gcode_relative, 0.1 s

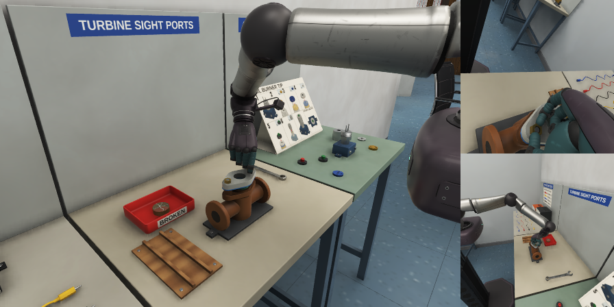R 540 -49 133, 0 -1 -100, -60 80 -1, 5, tips 19 32 107, 18 60 108, 7 45 64, -10 41 57, -22 41 52. Base. Camera 121 543 505, 58 -71 -40, -78 -63 -1

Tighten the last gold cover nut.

G91 G1 X0.6 Y-0.3 Z0.0 A-0.1 B-0.1 C-12.6 S0.0
